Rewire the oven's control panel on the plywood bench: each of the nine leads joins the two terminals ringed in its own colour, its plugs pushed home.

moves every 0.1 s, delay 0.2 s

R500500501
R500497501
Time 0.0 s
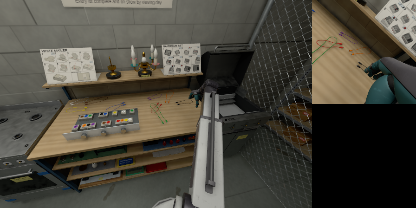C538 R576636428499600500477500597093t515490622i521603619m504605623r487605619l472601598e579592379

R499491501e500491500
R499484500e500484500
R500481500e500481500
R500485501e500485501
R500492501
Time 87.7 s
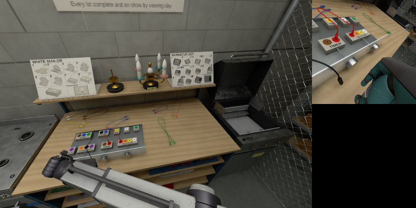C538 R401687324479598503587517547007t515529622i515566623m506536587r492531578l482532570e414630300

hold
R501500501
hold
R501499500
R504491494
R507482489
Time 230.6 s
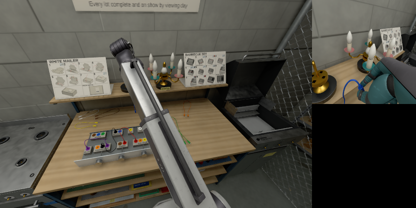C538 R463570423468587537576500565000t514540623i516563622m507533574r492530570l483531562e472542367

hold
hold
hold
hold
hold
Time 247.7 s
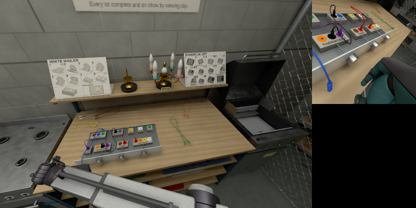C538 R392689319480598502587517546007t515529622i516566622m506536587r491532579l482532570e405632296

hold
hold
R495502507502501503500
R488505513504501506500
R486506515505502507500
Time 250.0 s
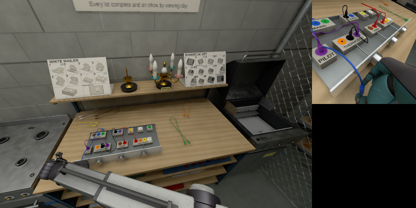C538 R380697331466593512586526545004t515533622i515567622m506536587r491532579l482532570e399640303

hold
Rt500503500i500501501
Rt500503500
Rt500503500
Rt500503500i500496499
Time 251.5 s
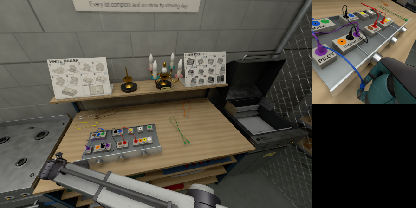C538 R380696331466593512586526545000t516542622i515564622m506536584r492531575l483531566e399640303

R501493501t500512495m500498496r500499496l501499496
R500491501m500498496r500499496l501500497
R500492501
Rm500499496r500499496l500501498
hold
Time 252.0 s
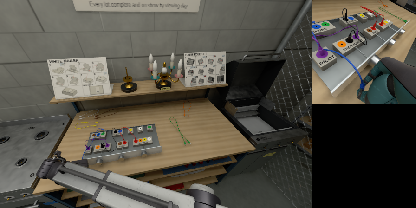C538 R380692331466593512586526545000t516542621i515564622m506535581r492529569l484530560e399636303

Ri502490498m500499496r500500496l500501498
Rm500499496r500500496
R501495500501500501500
R502485497501499503500t501511496i501490498m500499496r500500497
R503473494501499504500m501499496
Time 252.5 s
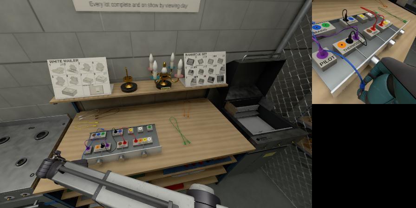C538 R380692331466593512586526545000t515542621i516564623m506535577r492529565l483531557e399636302

R504463493502499506500
R503461500502500507500t501510496m500499496
R502463514501502506500
R501471528501504505500
R500480538501506503500m500499497
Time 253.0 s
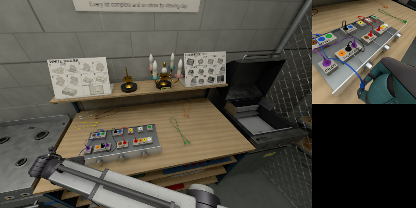C538 R381675329457589514583532546000t515543621i516565623m507534573r492529565l483531557e405624299

R500488543501507502500
R500490545501507502500
R500490545501506501500
R500491545501506501500
R500491545501506501500
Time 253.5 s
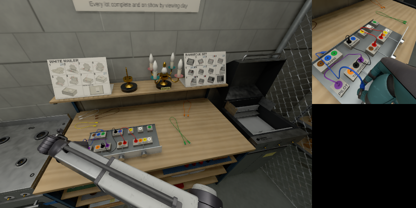C538 R380666352455587521586536536000t515543621i516565623m507533571r492529565l483531557e403614319

R500491544501505501500
R500491544501503500500
R500491545
R500490545502499499500
R500490545503497498500
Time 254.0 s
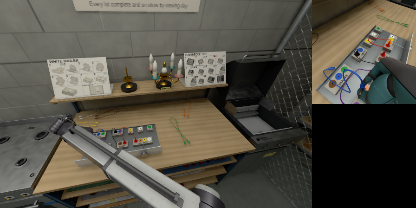C538 R380661376456586525588536530000t515543621i516565623m507533571r492529565l483531557e400611340

R499490545503496498500
R500490545502496497500
R501488543502495497500
R502483541503494497500
R505474532504493498500
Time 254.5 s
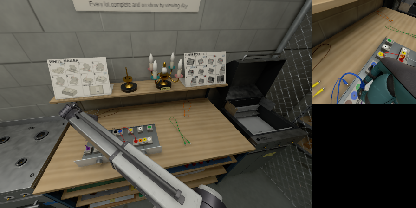C538 R379656400459588525587530538000t515543621i516565623m507533571r492529565l483531557e397606359

R507464518505491499500
R510458506506491500500
R511456499506491500500
R510457495506491500500
R508456495506491500500
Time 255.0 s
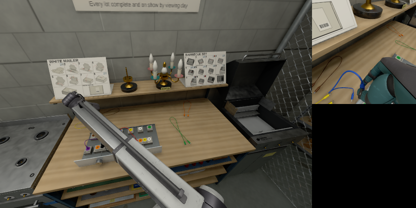C538 R382639409457587526582525552000t515543621i516565623m507533571r492529565l483531557e402596364

R506455497506492500500
R504456499506492499500
R502456500506492499500
R501455500506492499500
R501455500507492499500
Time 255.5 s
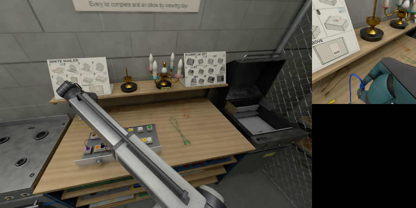C538 R385615407454584528572518567000t515543621i516565623m507533571r492529565l483531557e409578358

R502455500507492498500
R502455501507492498500
R501455501507493498500
R501458501506494499500
R501461500505495500500
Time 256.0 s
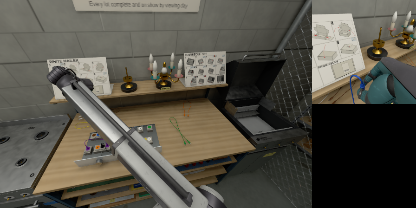C538 R385588406452582531560505580000t515543621i516565623m507533571r492529565l483531557e414557353

R502466501504497500500
R502473501503499501500
R501480501502500502500
R501485501502500502500
R501490501
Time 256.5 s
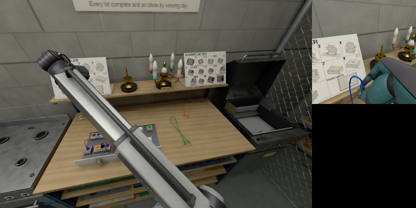C538 R385573406450580534556500583000t515543621i516565623m507533571r492529565l483531557e415546352

hold
hold
hold
hold
R503500493500499501500
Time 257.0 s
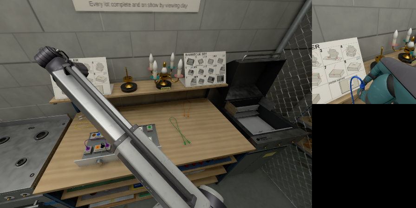C538 R385569406449579535556499583000t515543621i516565623m507533571r492529565l483531557e416543351

R504499483
R504499475500499501500
R503500472501498501500
R503500470501498502500
R503499466500498502500
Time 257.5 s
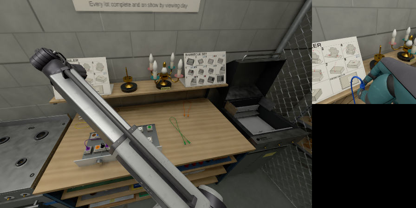C538 R386569396447578535555499584000t515543621i516565623m507533571r492529565l483531557e418544342

R504499459500497502500
R506499452500496502500
R508500447500496502500
R508500444500496503500
R508500442500495503500
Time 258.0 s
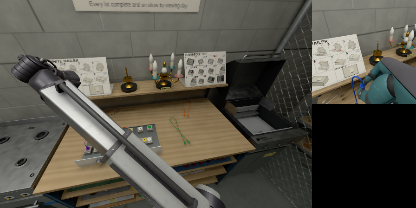C538 R388569375443575533551501586000t515543621i516565623m507533571r492529565l483531557e423545326

R508502442500494503500
R508505444500494502500
R508509447499495501500
R507517454498496500500
R506525463498497499500t502509496
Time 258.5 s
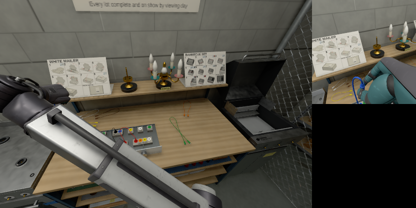C538 R391570344437572528542502591000t515543621i516565623m507533571r492529565l483531557e433549300

R505530470498498497500
R504531475498498496500
R503530477498498496500
R503529479498499496500
R504527486498500496500
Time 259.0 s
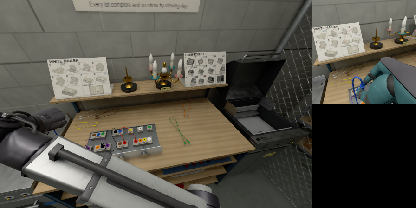C538 R394584325438575524538502592000t516542621i516564623m507533570r492529565l483531557e438560283

R504527494499501495500
R503527500499501495500
R501525502499501495500
R501515502499501497500
hold
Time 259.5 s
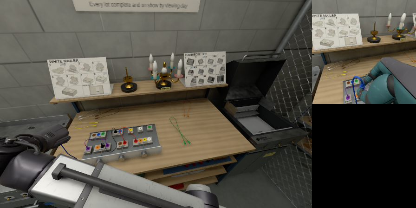C538 R396601319446581523540500592000t516542621i516564623m507533570r492529565l483531557e437573278

hold
hold
hold
hold
R501499502
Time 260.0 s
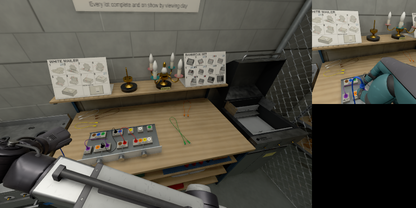C538 R396602319447581523540500592000t516542622i516564623m507533570r492529565l483531557e437574278

hold
R501499502
hold
hold
R501504505499500500500
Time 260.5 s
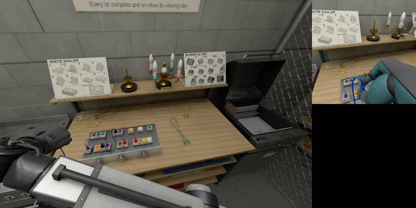C538 R396602319447581523540500592000t516542622i516564623m507533570r492529565l483531557e437574278

R501510510499501499500t500508497i501491498
R501517517t500507497i501492498
R501523524
R500523532500501500500t501506498i501493499
R498519536500503500500
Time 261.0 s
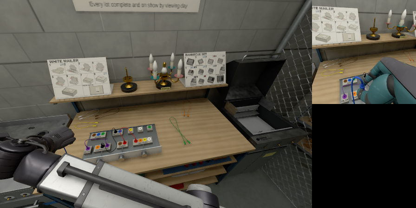C538 R396608324448582523541501591000t516542622i516564622m507533570r492529565l483531557e436577281

R497512529i501494499m500499500
R497506519500502500500m500500501
R498501512500502500500r500501499l501500502
R499500510
R499501509500501500500i500495499
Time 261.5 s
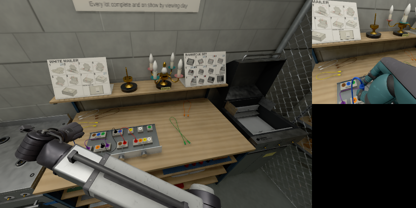C538 R394615338449582525544501590000t516541622i516564623m507533571r492529565l483531557e433584293

R499501509500502500500t500507498m500500501
R499501509
R499501509
R499501509500501500500
R499500509
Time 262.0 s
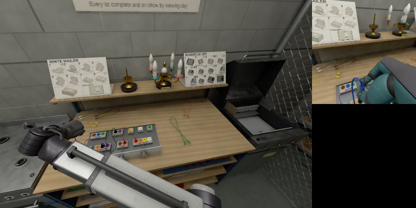C538 R393616342449582526546501589000t515541622i515564622m507533572r492529565l484531557e431584297

R499500509500501500500
R499500509500502501500
R499501509
R499501509500501500500
R499500510500501500500
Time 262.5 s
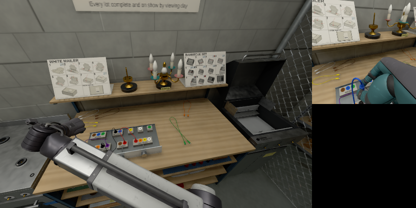C538 R392617346449582527549501587000t515541622i515564622m507533572r492529565l484531557e429585299

R499500510500501500500
R499501510500501500500
R498502511500502500500
R497502515500503500500
R496504520500503500500
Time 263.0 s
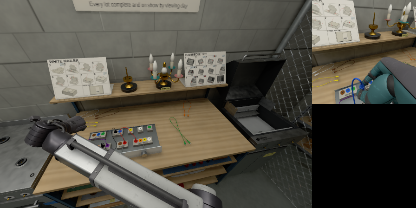C538 R391617351450582528550501587000t515541622i515564622m507533572r492529565l484531557e427585303

R493509532500506500500
R489515543500509500500
R487522548500512500500
R487527547500513500500
R488531545500513499500
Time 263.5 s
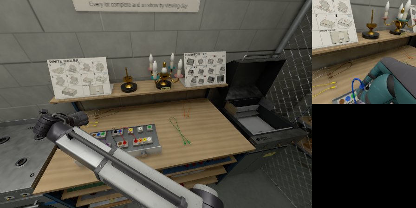C538 R386624369455582534562501579000t515541622i515564622m507533572r492529565l484531557e416590318

R490534541500513499500
R491539537500513500500
R492543533500512500500
R494547525500511500500
R497551516500510500500
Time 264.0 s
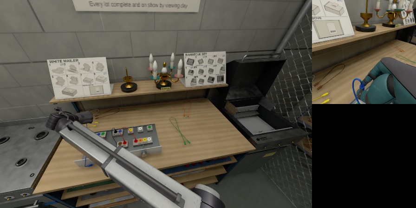C538 R381642389464583543577500563000t515541622i515564622m507533572r492529565l484531557e403602334

R502553506500508500500
R505552497499506500500
R506547492
R505541493
R503531496
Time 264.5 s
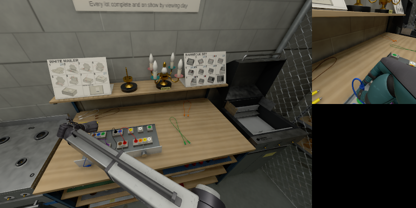C538 R381669393471583548586500551000t515541622i515564622m507533572r492529565l484531557e395626341

R501521499
R500510500
R501503500
hold
R501500501
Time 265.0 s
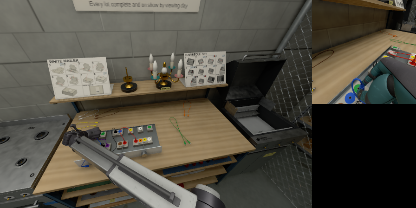C538 R382682391471583548586500551000t515541622i515564622m507533572r492529565l484531557e396639339

hold
hold
R496504507501500501500
R492509514501500502500t502516493i502487497m500500502r499500500l500500503
R490511517501500502500t504527485i505474491
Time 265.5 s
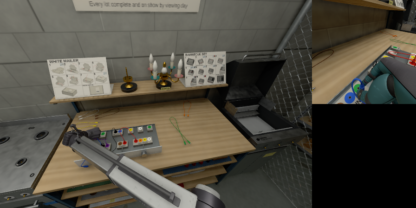C538 R381682392471583548586501551000t515541622i515564622m507533572r492529565l484531557e395640340

R490510516501500502500t505534479i506466486m500500501r499500499l500500502
R494510510t505533479m500499499r500500497l501500500
R499509504t505534479i507465485m500499498l501500499
R501507501
R501505501
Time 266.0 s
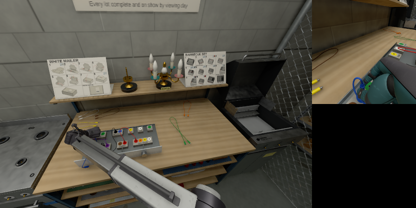C538 R377688398469582549586502551000t516543622i516563622m507533572r492529566l483531558e391645345

hold
hold
hold
hold
R501500500
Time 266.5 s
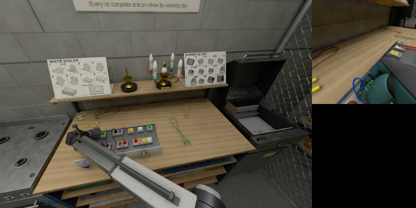C538 R377690398469581549586502551000t516543622i516563622m507533572r492529565l483531557e392646345

hold
hold
hold
R500501501
R500503501
R500504501
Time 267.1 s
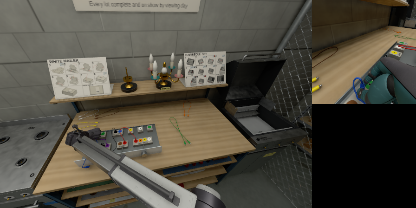C538 R377690398469582549586502551000t516543622i516563622m507533572r492529565l483531557e392646345

R501504501
R501504501
R501505501
R500507501500500500500
R500508501
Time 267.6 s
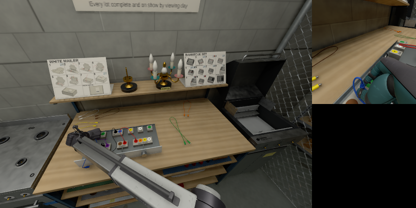C538 R377691398469581549586502551000t516543622i516563622m507533572r492529565l483531557e391648345

R500509501
R500510501
hold
hold
R500504501m500500498r500500498
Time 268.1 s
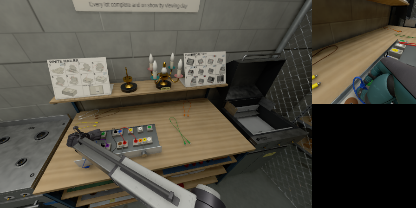C538 R377694398469581550586501551000t517543622i516563622m507533571r492529565l483531557e391650345

R500503501t502527484i505470489m500500501r499500500l500500502
R500502501t500508494i502485496m500501507r500500505l501499505
R500501501t499490500i500499500m500503513r499502510l499501511
Rt498486501i499501500m500501508l499502512
Rt499486501m500501504r499502505
Rt499492501i499501500m500502506r500501503
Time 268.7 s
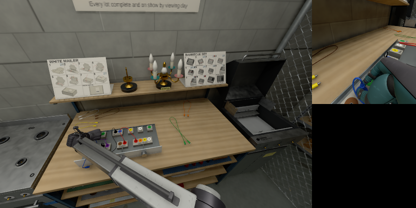C538 R377693398470581550586501551000t516539621i516564622m507534580r492530572l483531564e391650345

Rr500500502
hold
Rr500500501
R501498499t500499500i500501500
R505488493
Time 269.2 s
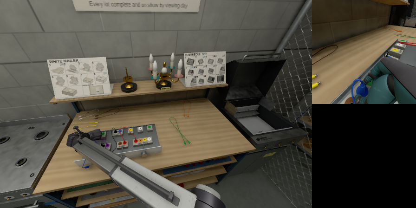C538 R377694398469581549586502551007t515529622i515566623m507536587r491531578l482532570e391650345

R509474487
R512457484501500500500i500499500
R513447481502499499500t500501500
R518453470503497497500
R523465458505496496500
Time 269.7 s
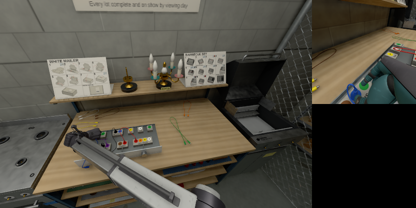C538 R380683393469581550586502551008t515528622i515567623m507536587r491531578l482532570e395641340

R527478449508495494500
R528487444509494492500
R526496442510492490500
R523504441511491488500
R517515440512491485500
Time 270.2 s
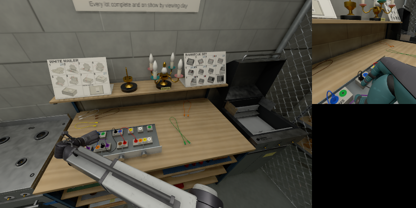C538 R393665367472577557580485559007t515529622i515566623m507536587r491531578l482532570e412632308

R510523441512490483500
R501533445513490483500
R494540451512490483500
R489543462510491486500
R489541474507494489500
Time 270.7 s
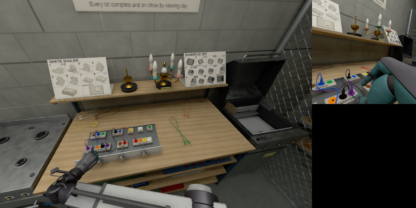C538 R399674339481570568562454564007t515529622i515566623m507536587r491531578l482532570e419648282

R493535486503496494500
R498526496
R501514500
hold
hold
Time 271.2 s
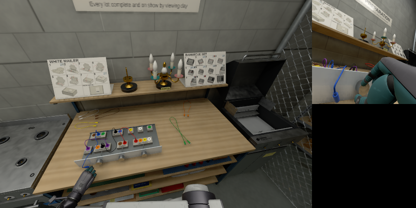C538 R396693327485565575546438563007t515529622i515566623m507536587r491531578l482532570e417670270

R500499501500500499500
hold
hold
R495504504499502501500
R489507507499504501500
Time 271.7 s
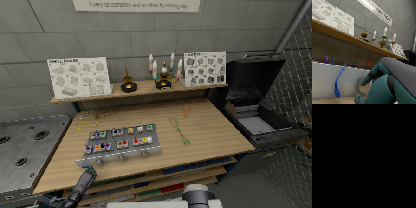C538 R395694327485565575546438563007t515529622i515566623m507536587r491531578l482532570e416671270

R485509508499504501500
R485509507499504501500
R486508507499504501500
R487507508499504500500
R490504508
